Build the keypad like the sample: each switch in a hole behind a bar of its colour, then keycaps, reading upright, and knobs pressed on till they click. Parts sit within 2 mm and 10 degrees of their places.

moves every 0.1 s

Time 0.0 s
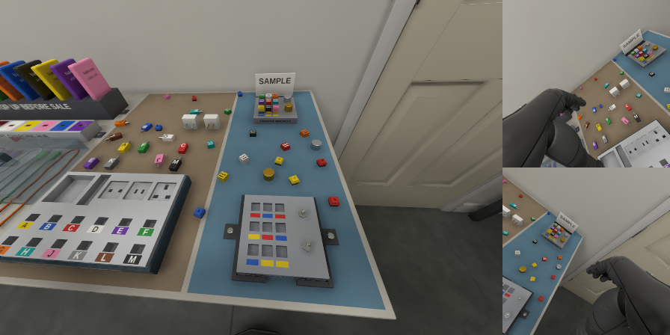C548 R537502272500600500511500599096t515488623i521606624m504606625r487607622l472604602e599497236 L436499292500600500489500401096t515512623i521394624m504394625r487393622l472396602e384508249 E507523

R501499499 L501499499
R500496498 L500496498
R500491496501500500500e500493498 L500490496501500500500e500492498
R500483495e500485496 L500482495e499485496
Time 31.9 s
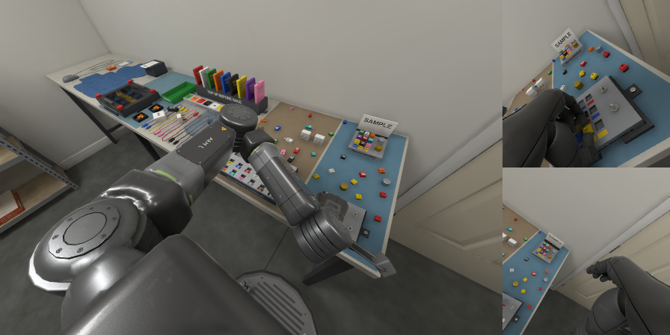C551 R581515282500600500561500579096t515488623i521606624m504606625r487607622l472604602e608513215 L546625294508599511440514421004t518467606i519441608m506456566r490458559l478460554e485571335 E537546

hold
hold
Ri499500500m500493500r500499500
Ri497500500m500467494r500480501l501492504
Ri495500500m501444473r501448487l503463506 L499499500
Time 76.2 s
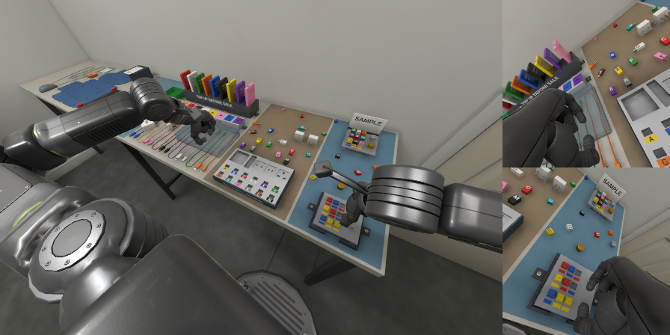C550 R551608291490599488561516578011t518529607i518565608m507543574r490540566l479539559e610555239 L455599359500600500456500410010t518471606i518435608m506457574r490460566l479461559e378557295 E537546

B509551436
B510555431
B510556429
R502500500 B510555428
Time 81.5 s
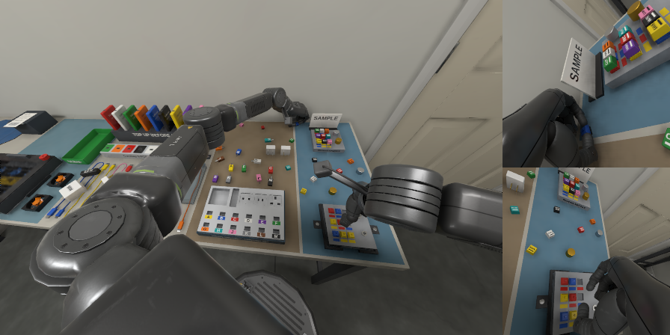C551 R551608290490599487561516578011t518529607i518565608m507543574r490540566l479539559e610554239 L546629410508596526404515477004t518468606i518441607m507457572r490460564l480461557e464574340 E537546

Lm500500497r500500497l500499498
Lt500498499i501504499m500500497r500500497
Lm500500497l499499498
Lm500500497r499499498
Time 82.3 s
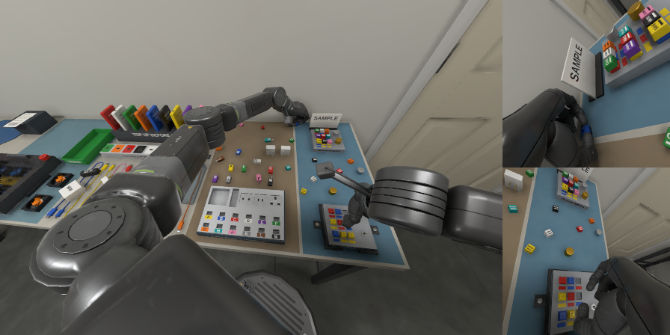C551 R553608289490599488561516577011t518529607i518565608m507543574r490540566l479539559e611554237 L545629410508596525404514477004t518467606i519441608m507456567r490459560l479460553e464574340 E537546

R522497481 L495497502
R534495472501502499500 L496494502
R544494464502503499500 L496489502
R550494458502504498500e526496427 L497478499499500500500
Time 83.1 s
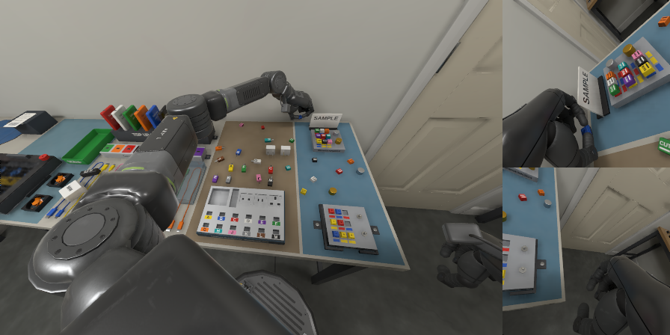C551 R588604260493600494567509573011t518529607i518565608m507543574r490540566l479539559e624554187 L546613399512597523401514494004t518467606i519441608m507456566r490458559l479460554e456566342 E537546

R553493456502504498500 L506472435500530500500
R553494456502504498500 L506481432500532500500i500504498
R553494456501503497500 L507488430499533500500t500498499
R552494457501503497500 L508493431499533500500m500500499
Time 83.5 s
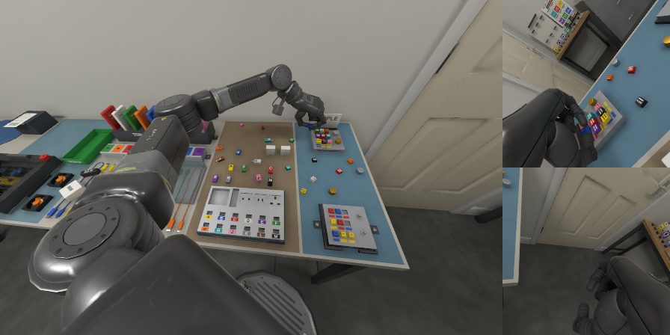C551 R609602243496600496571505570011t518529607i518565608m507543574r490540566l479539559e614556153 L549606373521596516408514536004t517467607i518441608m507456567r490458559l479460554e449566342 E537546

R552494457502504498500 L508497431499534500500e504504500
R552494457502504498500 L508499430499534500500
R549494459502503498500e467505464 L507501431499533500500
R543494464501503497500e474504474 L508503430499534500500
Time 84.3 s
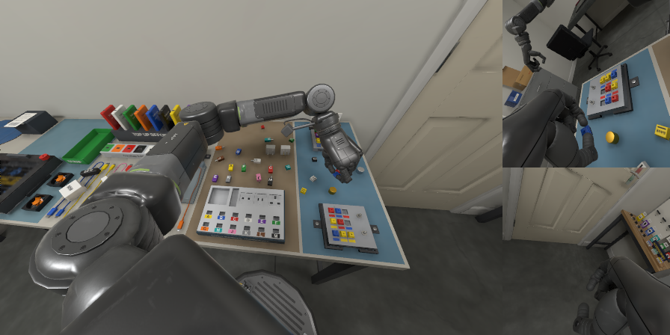C551 R637599220500600500576500565011t518529607i518565608m507543574r490540566l479539559e594557129 L556609317525597494473513595004t518467607i518441608m507456566r490458559l479460554e462571341 E537546

L508515434500532500500i501503499m500500501
L507518439499529500500
L506519451499523500500r500500501l500500501
L504518466500516500500m500500501
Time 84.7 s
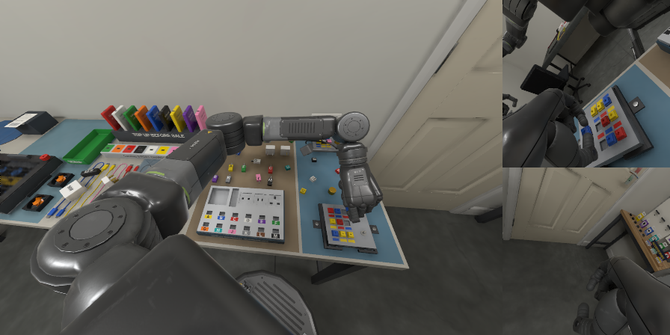C551 R637600220500600500576500565011t518529607i518565608m507543574r490540566l479539559e594558130 L558617294520597484510514599004t518467607i519441608m507456567r490458560l479460554e477576337 E537546

R498498501 L502517480500510500500
L500514491e508505496
L499512497e502503498
L499507500
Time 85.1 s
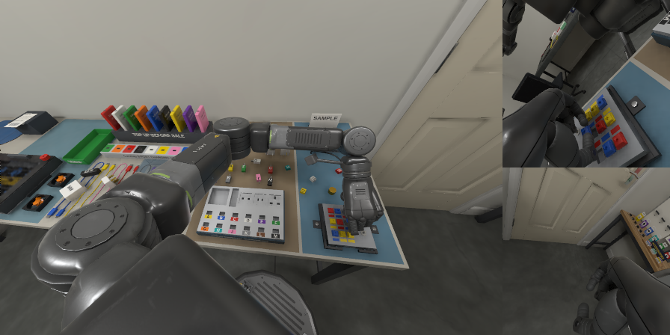C551 R637599220500600500576500565011t518529607i518565608m507543574r490540566l479539559e594558130 L559623290519597483515514598004t518467607i519441608m507456568r490458560l479460555e482579335 E537546

L499503501500500500500
hold
L499499500
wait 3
R498498501 L498499501
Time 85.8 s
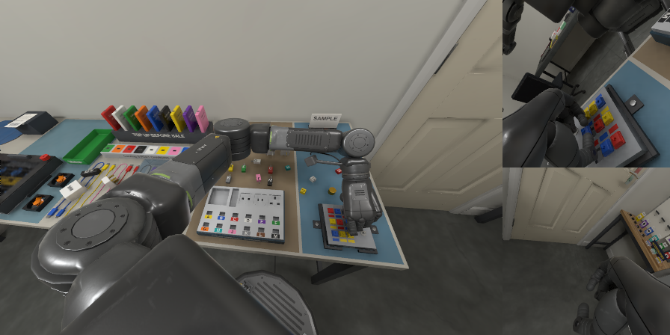C551 R637599220500600500576500565011t518529607i518565608m507543574r490540566l479539559e594558130 L559623290519597483516514598004t518467607i519441608m507456568r490458560l479460555e482580335 E537546

hold
R498498501 L498499501
hold
hold
hold
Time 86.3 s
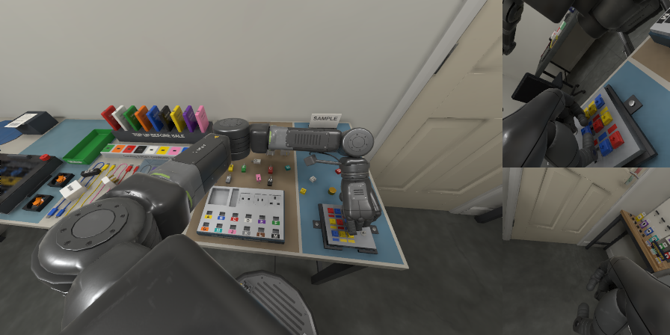C551 R637599220500600500576500565011t518529607i518565608m507543574r490540566l479539559e594558130 L558623291519597483516514598004t518467607i519441608m507456568r490458560l479460555e481580335 E537546

L499499500502500507500
L500500500503500513500
L500500499503500511500
L500502499
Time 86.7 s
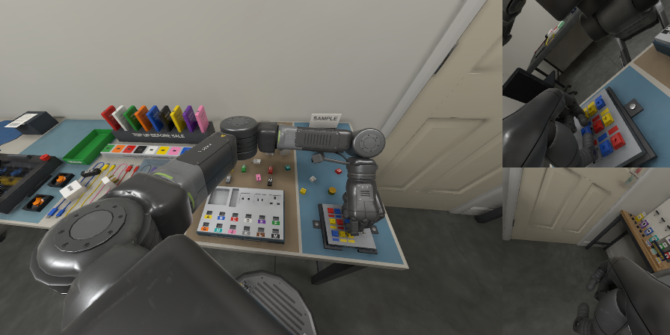C551 R637599220500600500576500565011t518529607i518565608m507543574r490540566l479539559e594558130 L558624291507599486514513598004t518468607i519441608m507456568r490458560l479460555e486578333 E537546

L499502500
L498502501
hold
hold
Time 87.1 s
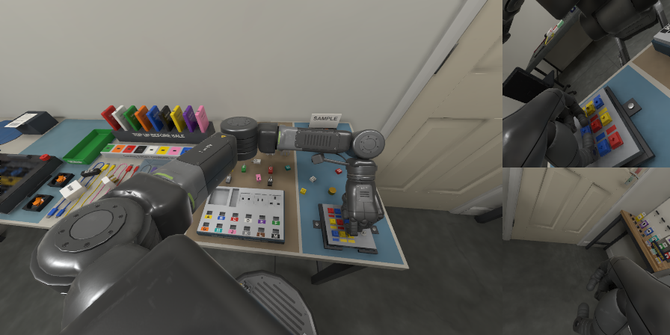C551 R637599220500600500576500565011t518529607i518565608m507543574r490540566l479539559e594558130 L558625291507599487514512598004t518467607i519441608m507456568r490458560l479460555e487578333 E537546

R499499500
hold
hold
L499498500
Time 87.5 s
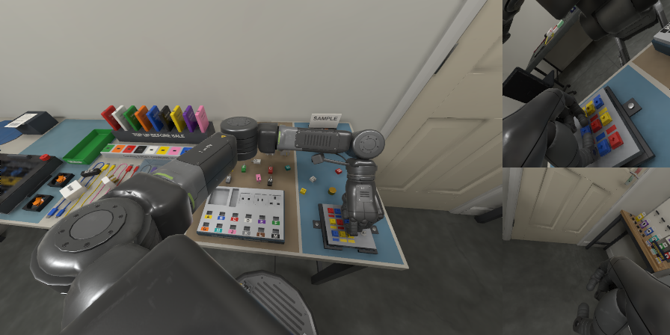C551 R637599220500600500576500565011t518529607i518565608m507543574r490540566l479539559e594558130 L558625291507599487514512598004t518467607i519441608m507456568r490458560l479460555e486578333 E537546

L499496500500501501500
L499496500500504505500
L499498500500507508500
L499499500500505507500
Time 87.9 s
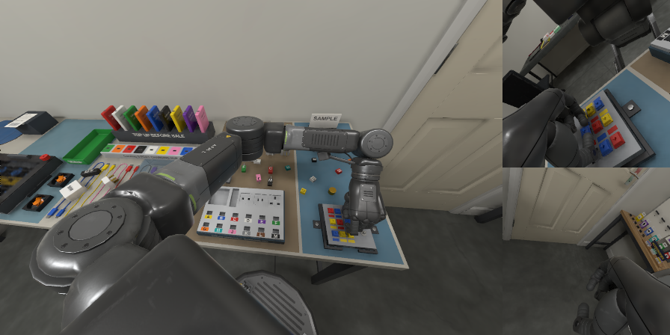C551 R637599220500600500576500565011t518529607i518565608m507543574r490540566l479539559e594558130 L558624291499599486519514597004t518467607i519441608m507456568r490458560l479460555e490577332 E537546

L499500500500502503500
hold
L498501500
L499501500
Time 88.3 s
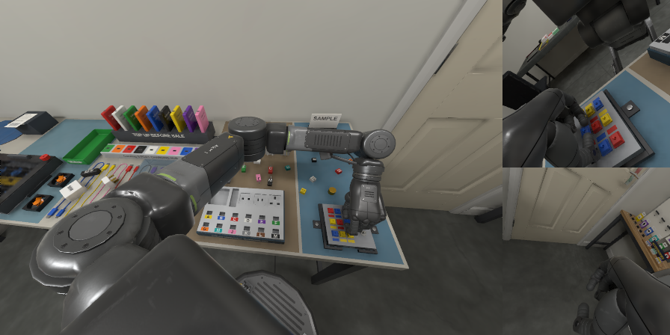C551 R637599220500600500576500565011t518529607i518565608m507543574r490540566l479539559e594558130 L557624291497599486519514597004t518467607i519441608m507456568r490458560l479460555e492577331 E537546

L499502500
hold
hold
hold
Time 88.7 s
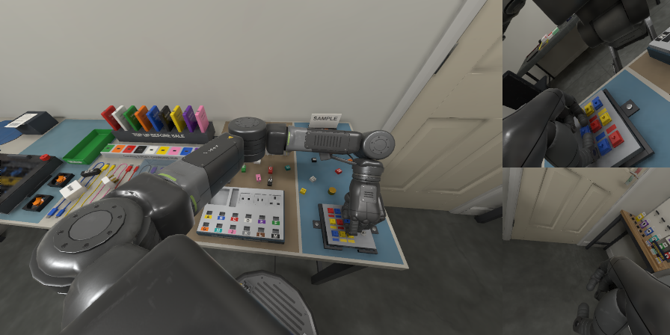C551 R637599220500600500576500565011t518529607i518565608m507543574r490540566l479539559e594558130 L557625291497599486519514597004t518468607i519441608m507456568r490458560l479460555e492577331 E537546

L499499500500501502500i500501499
L499499500500501503500t500499500i500500501
L500499500501500503500t500501500i500499500
Lt500502500i500498500
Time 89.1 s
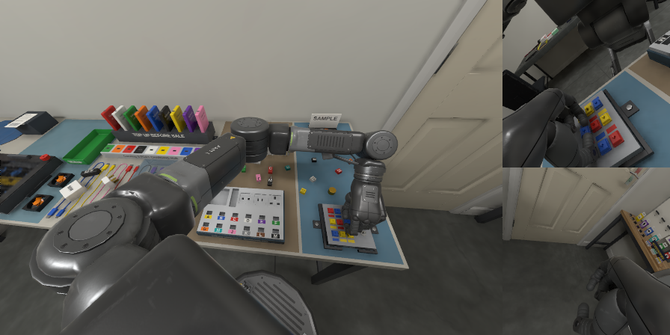C551 R637599220500600500576500565011t518529607i518565608m507543574r490540566l479539559e594558130 L557625291494599487519514597004t518468607i519441608m507456568r490458560l479460555e493577330 E537546

L499498500500500500500t500503500i500497500
L498496500t500504500i499495500m500500503r500500502l500500502
L498491500t500502500m500501504r500502503l500501503
L498487501500499500500m500501505r500502503l500501504
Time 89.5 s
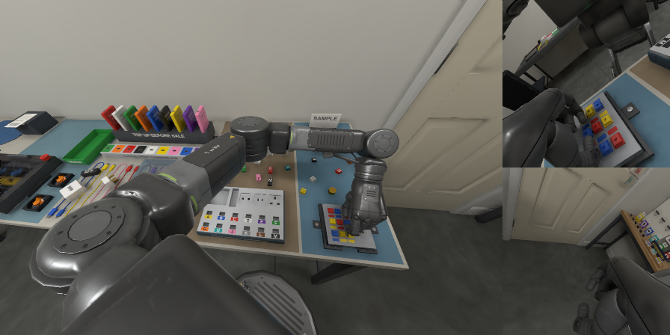C551 R637599220500600500576500565011t518529607i518565608m507543574r490540566l479539559e594558130 L557623291494599487519514597010t518471607i518436608m507456571r490459563l478460557e493576330 E537546

L495482510501491500500r500501503e487488510
L489480522502482500500m500500502e470487518
L482482536503471500500r500500502l501500501e451489524
L477487544503463500500e438492523
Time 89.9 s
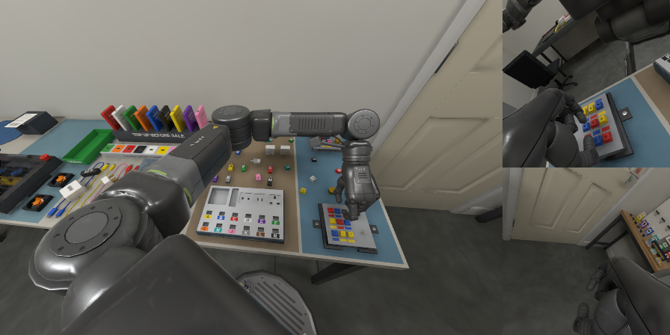C551 R637599220500600500576500565011t518529607i518565608m507543574r490540566l479539559e594558130 L553616301497599489491511599010t518471607i518435608m507457573r490460565l479461559e482572336 E537546

L475491549503458500500m500500501r500500501e432491519
L476493549503458500500e434490512
L476495549503457501500e438490507
L477497548503458502500e444489502
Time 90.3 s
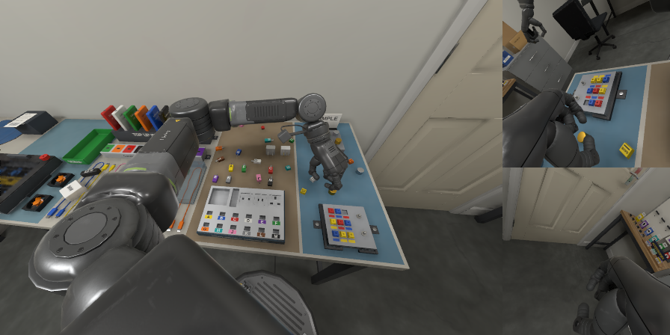C551 R637599220500600500576500565011t518529607i518565608m507543574r490540566l479539559e594558129 L544614321502600493437506577010t518471607i518435608m507457574r490460566l479461559e457568342 E537546

L476498550503457503500e448488499
L476498550503458503500e454488496
L476499550502458503500e460488495
L477500549502458503500
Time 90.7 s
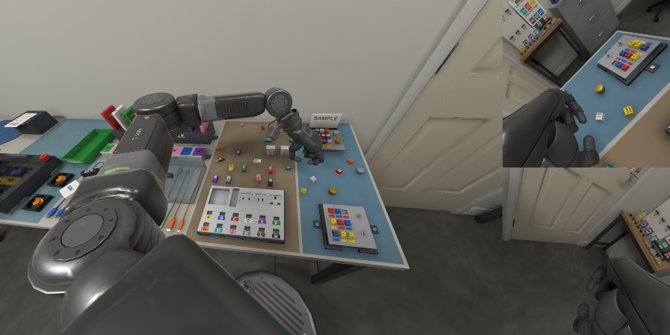C551 R637599220500600500576500565011t518529607i518565608m507543574r490540566l479539559e594558129 L535613341500600497404501529010t518471607i518435608m507457574r490460566l479461559e438563341 E537546

L477501549501458504500
L478501549501457504500
L477502550500457504500
L477503550500458503500
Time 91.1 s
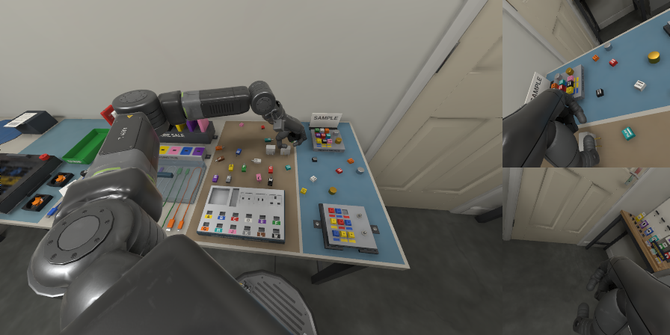C551 R637599220500600500576500565011t518529607i518565608m507543574r490540566l479539559e594558129 L526614361497600497404496471010t518471607i518435608m507457574r490460566l479461559e429560339 E537546

L477504550499458504500e497494499
L477505550499457504500
L478504550498457504500
L477506550498457503500
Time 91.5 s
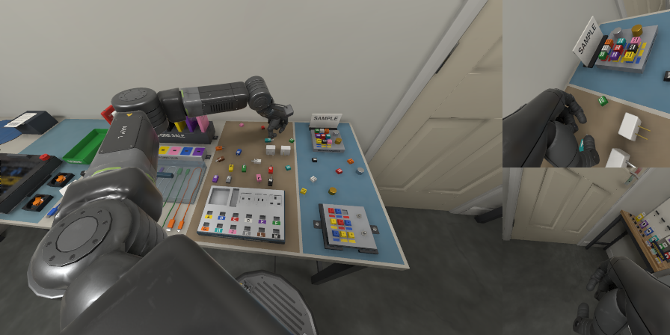C551 R637599220500600500576500565011t518529607i518565608m507543574r490540566l479539559e594558129 L517616381495600492437491423010t518471607i518435608m507457574r490460566l479461559e429559339 E537546

L477508550497458503500
L477510550497458502500e522500506
L479511546497461502500
L481512541498465502500
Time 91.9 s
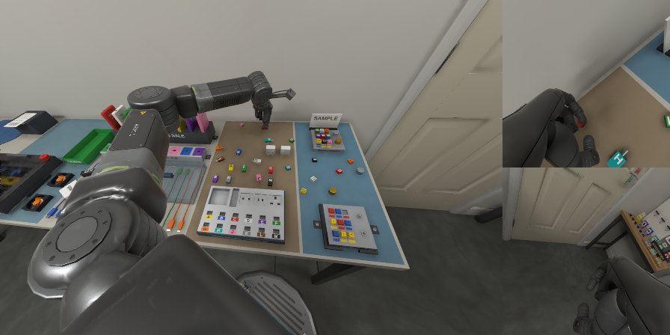C551 R637599220500600500576500565011t518529607i518565608m507543574r490540566l479539559e594558129 L508620400499599486487486402010t518471607i518435608m507457574r490460566l479461559e437559341 E537546

L485515531498473501500
L490516521498481500500
L495515511499490500500
L498514503
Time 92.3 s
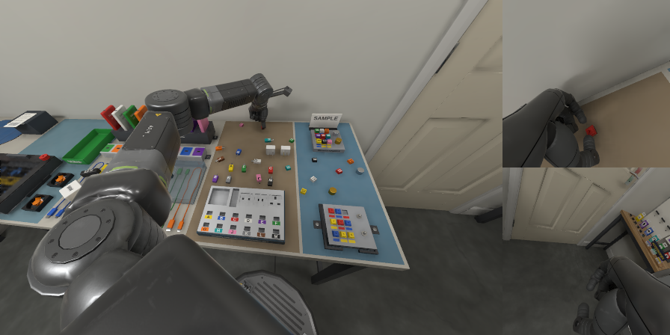C551 R637599220500600500576500565011t518529607i518565608m507543574r490540566l479539559e594558129 L505626408502599484510484402010t518471607i518435608m507457574r490460566l479461559e444562342 E537546

L499511500
L499508499
L500504499
hold
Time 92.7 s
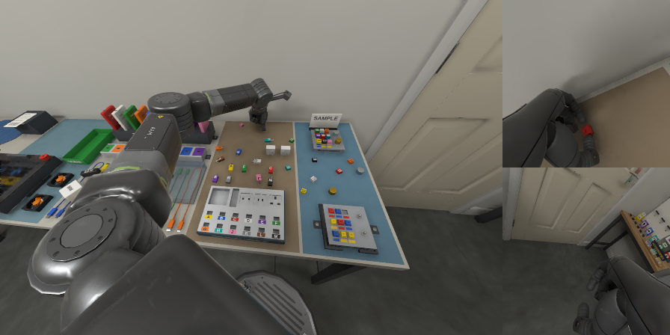C551 R637599220500600500576500565011t518529607i518565608m507543574r490540566l479539559e594558129 L505629408502599484510484402010t518471607i518435608m507457574r490460566l479461559e445564342 E537546

hold
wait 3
Lt500495500i501506500
hold
hold
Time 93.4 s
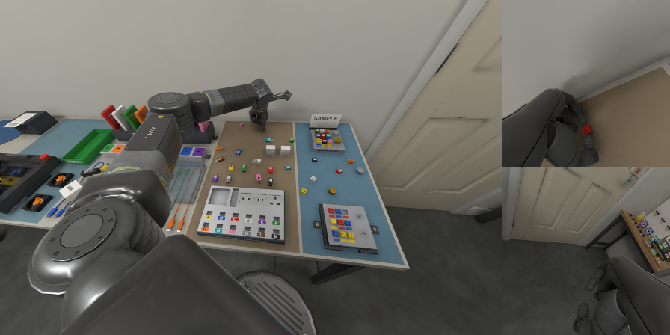C551 R637599220500600500576500565011t518529607i518565608m507543574r490540566l479539559e594558129 L505629408502599484510484402005t518468607i519440608m507457574r490460566l479461559e445564342 E537546

Lt500498500i500506500
Lt500501499i500502499
Lt500500498i500503498m500500497r500500498l500500498
Lt500498498r500500497
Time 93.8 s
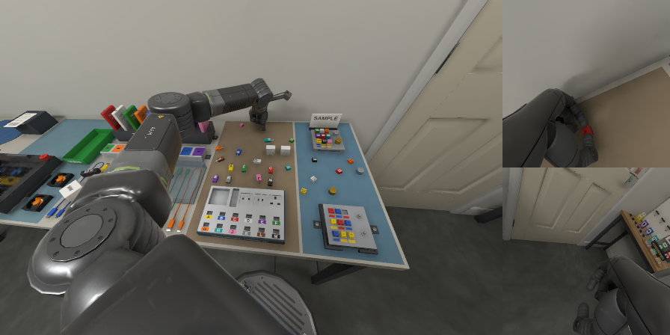C551 R637599220500600500576500565011t518529607i518565608m507543574r490540566l479539559e594558129 L505629408502599484510484402004t517469607i518442608m507457574r490460566l479461559e445564342 E537546

Lt500496498i500504498m500500497l500500497
Lm500500497r500500497
L499499500t500497499m500500497r500500497l500500498
Lm500500497l500499498
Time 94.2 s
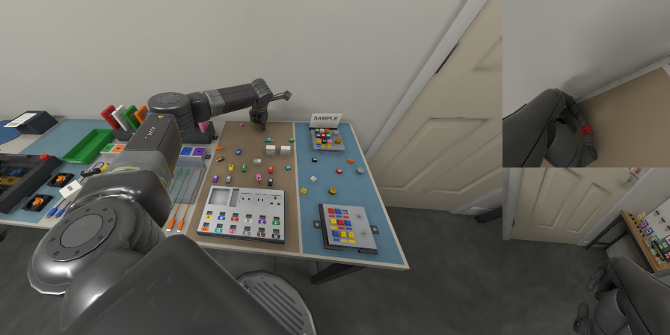C551 R637599220500600500576500565011t518529607i518565608m507543574r490540566l479539559e594558129 L505629408502599484510484402003t518467607i518442608m507457570r490460562l479461556e445564342 E537546

L499499500500499500500m500500497r500499498
hold
L500498500
Lm500499499r499499499l500500499
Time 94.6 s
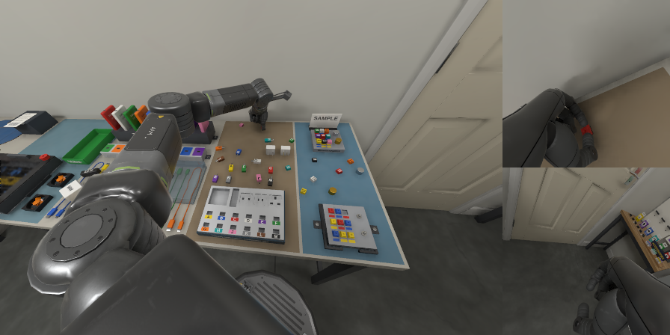C551 R637599220500600500576500565011t518529607i518565608m507543574r490540566l479539559e594558129 L505629408502599484511484402003t517467607i518442608m507457567r491459560l479460555e445564342 E537546

L500496500
L500492499
L501486496500501500500
L506479486
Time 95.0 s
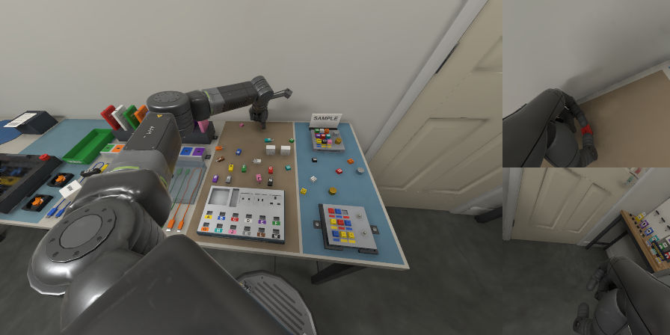C551 R637599220500600500576500565011t518529607i518565608m507543574r490540566l479539559e594558129 L505627407502599484511484402004t517467607i518442608m507456566r490459559l478460554e445563342 E537546

L513474472500502500500e492486500
L522473456500503500500e493485500
L528476443500504500500e496487500
L532483437500504500500e503492501
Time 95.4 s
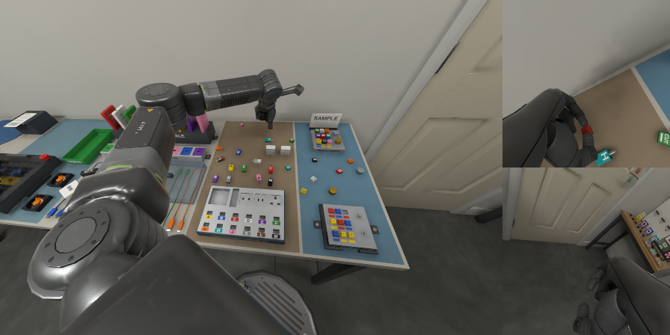C551 R637599220500600500576500565011t518529607i518565608m507543574r490540566l479539559e594558129 L513617392501599485507485401004t517467607i518442608m507456566r490459559l478460554e442558342 E537546

L532487436499504500500e507494501
L533491434499505500500e515496502
L533492435499505500500e522497502
L533495434499504500500e528498502
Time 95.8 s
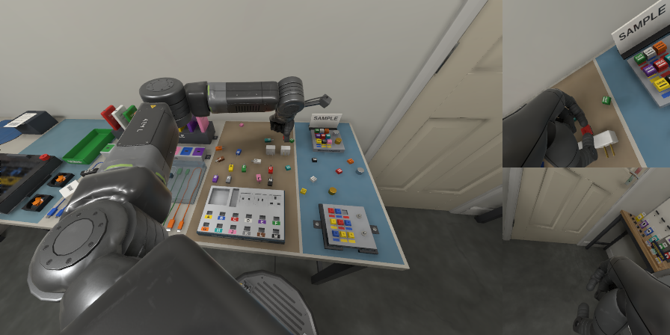C551 R637599220500600500576500565011t518529607i518565608m507543574r490540566l479539559e594558129 L524613369500599485502485401004t517467607i518442608m507456566r490459559l478460554e447556343 E537546

L533496435499504500500e533499502
L533499434499505500500e540500500
L533500435499505500500e544502498
L533501434499504500500e549502495
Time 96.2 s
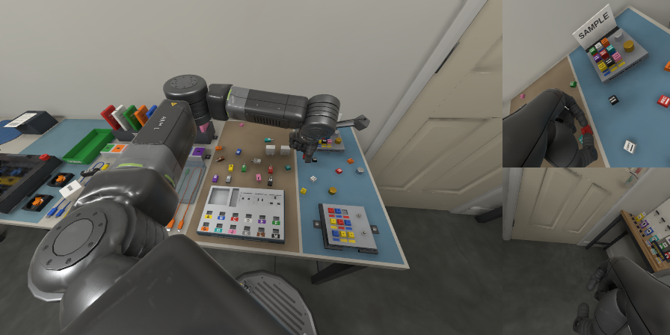C551 R637599220500600500576500565011t518529607i518565608m507543574r490540566l479539559e594558129 L537612343499599485496485401004t517467607i518442608m507456566r490459559l478460554e461555343 E537546

L532504434499504500500e553504491
L532506435500504500500e555506487
L531508437500505500500e556508482
L528512444500504500500e550507481
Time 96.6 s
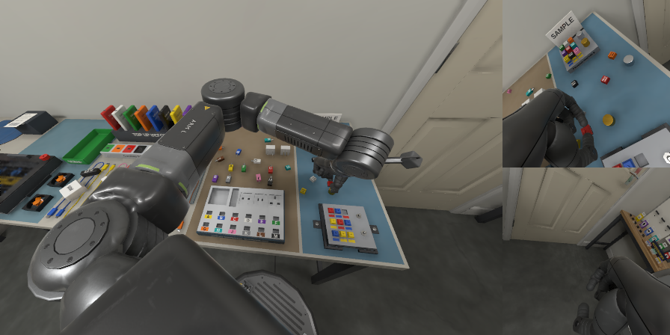C551 R637599220500600500576500565011t518529607i518565608m507543574r490540566l479539559e594558130 L550614316499599485490485402004t517467607i518442608m507456566r490459559l478460554e483558338 E537546

L522513456499503500500e541498481
L514515471499502500500e528497486
L507515485e516502491
L502514494
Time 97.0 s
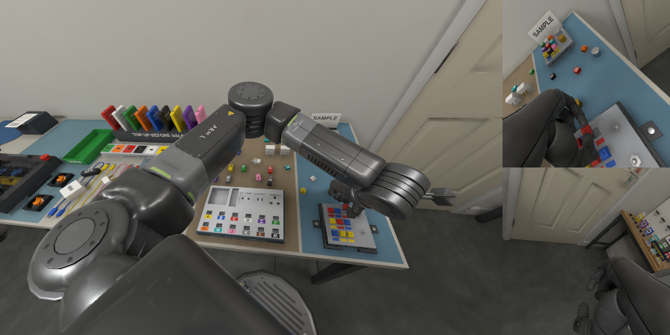C551 R637599220500600500576500565011t518529607i518565608m507543574r490540566l479539559e594558130 L558620300497599484486484402004t517467607i518442608m507456566r490459559l478460554e495558332 E537546

L500510498
L499505500
hold
hold
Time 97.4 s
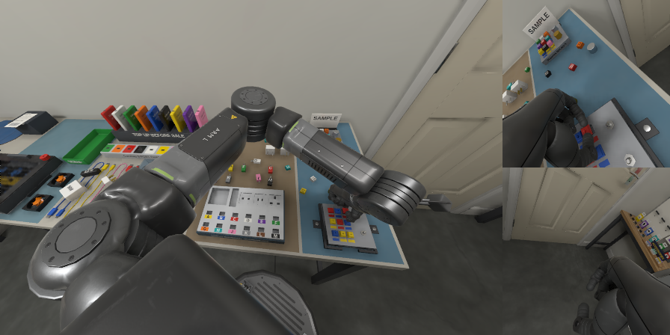C551 R637599220500600500576500565011t518529607i518565608m507543574r490540566l479539559e594558130 L559623299498599484486484402004t517467607i518442608m507456566r490459559l478460554e496560331 E537546

L499500501500498500500
L500501502500497500500
L500501501
L499502500
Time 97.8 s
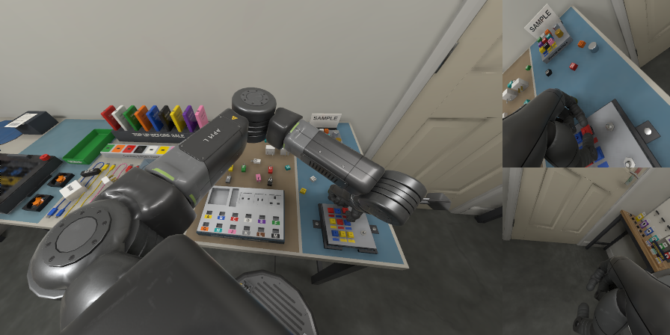C551 R637599220500600500576500565011t518529607i518565608m507543574r490540566l479539559e594558130 L559624300498599484489484402004t517467607i518442608m507456566r490459559l478460554e496560331 E537546

L499502500
L499502500
hold
L499500500
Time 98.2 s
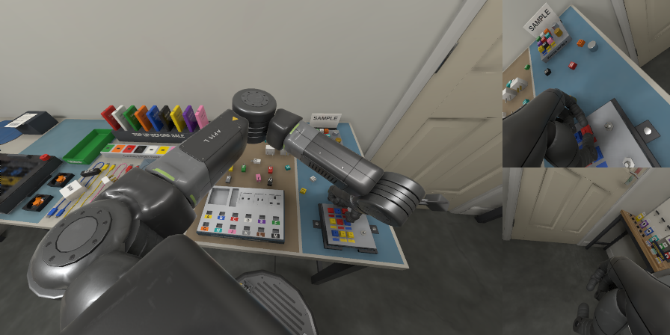C551 R637599220500600500576500565011t518529607i518565608m507543574r490540566l479539559e594558130 L559625300498599484489484402004t518467607i518442608m507456566r490459559l478460554e496561331 E537546

hold
hold
L499500500500499498500t500498499i500502500
L499500500500499496500t500500499i500501500
L498499501t500501500i500499500
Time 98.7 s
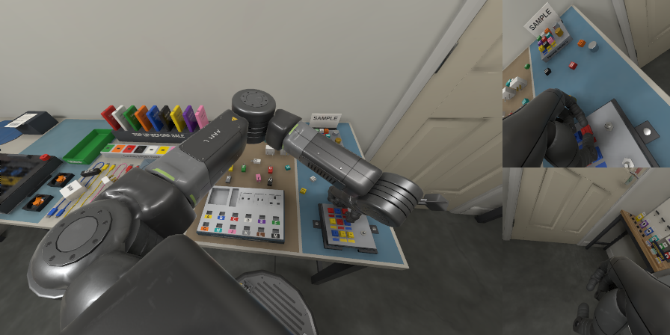C551 R637599220500600500576500565011t518529607i518565608m507543574r490540566l479539559e594558130 L559625300501599484489484402004t518468607i518442609m507456566r490459559l478460554e495561332 E537546

Lt500502500i500498500
L499498501t500503500i500497500
L500496500t500503500i499496500
L500491500t500503500i499494500m500500501r500500501l500500501
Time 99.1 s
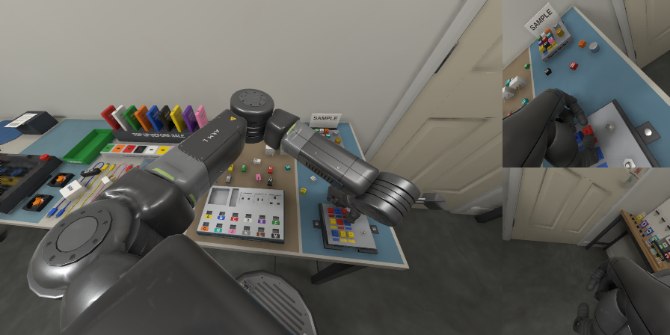C551 R637599220500600500576500565011t518529607i518565608m507543574r490540566l479539559e594558130 L559624300501599484489484402008t517470607i518439608m507456566r490459559l478460554e495561332 E537546

L498487501t500501500i499496500m500501504r500500502l501501502
L490481510499497500500m500500506r500500503l501501504
L481478522499493500500i500500499m500500506r500500503l501501504e478486512
L469478537499488500500r500500503e464485517
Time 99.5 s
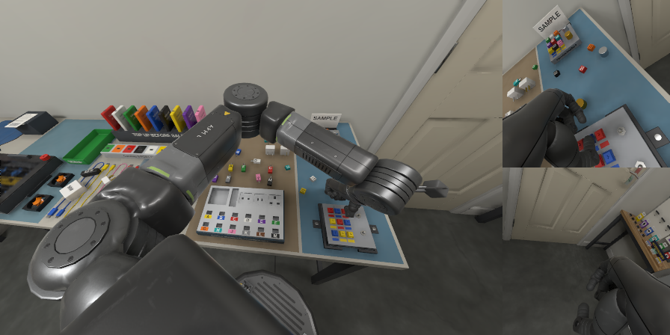C551 R637599220500600500576500565011t518529607i518565608m507543574r490540566l479539559e594558130 L556618304502599483493484402011t517472607i517435608m507456571r490459562l479461557e490557335 E537546

L460482547499485500500m499500503l500500502e453489519
L455486552498484501500r500500502e446493518
L453489552498484501500e445495514
L454491553499483501500e445495510
